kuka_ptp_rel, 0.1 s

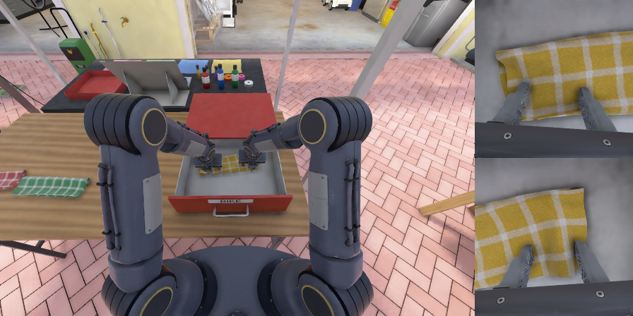R joints -27 49 -12 98 -36 27 48, 533 -60 37, 31 1 -95, 1 -100 -1, 51. L joints -29 45 -22 106 -25 20 35, 511 117 36, 31 0 -95, 1 -100 0, 60. Torso joints 465. Base. Head 0 52. Camera 48 0 693, 62 0 -78, 0 -100 0

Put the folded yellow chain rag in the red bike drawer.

R: PTP_REL {A1 0.24, A2 0.22, A3 0.16, A4 -0.47, A5 0.09, A6 0.20, A7 -0.24}
R: GRIP(54.7)
L: PTP_REL {A1 0.40, A2 0.13, A3 0.33, A4 -0.71, A5 0.11, A6 0.49, A7 -0.32}
